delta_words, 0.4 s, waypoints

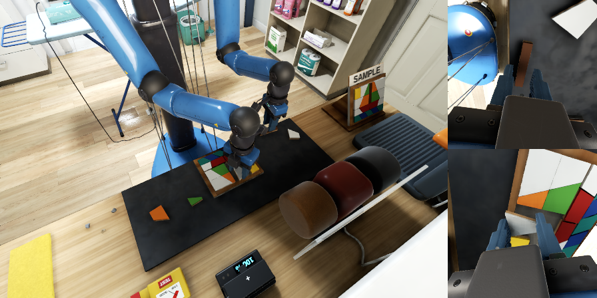R 49 605 370, -1 100 0, -80 -1 59, 39. L 177 617 584, -1 100 0, 38 0 -93, 27. Base. Camera 1449, 0 80 60, 100 0 0

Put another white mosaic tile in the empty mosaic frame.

R right 21 down 6 away 20 cw 24 close 6 L right 1 near 1 tipaway 0 B500500500
